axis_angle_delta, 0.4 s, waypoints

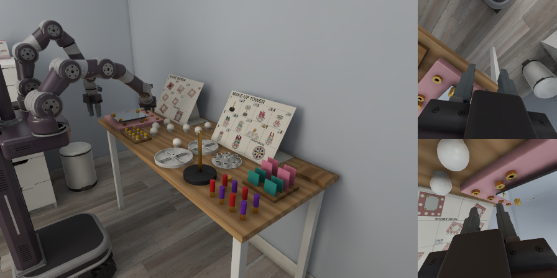R 628 75 119, 38 60 -70, -84 54 0, 32. L 342 204 111, 0 0 -100, -53 85 0, 42. Base. Camera -72 -1360 600, 58 71 -40, 78 -63 1

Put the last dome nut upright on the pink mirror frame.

right position: 0.5 0.2 -0.4; rotation: -0.42 0.91 0.00 0.4
left position: 0.5 0.2 -0.2; rotation: -0.45 0.89 0.03 0.3
base: -0.3 -0.1 -0.2
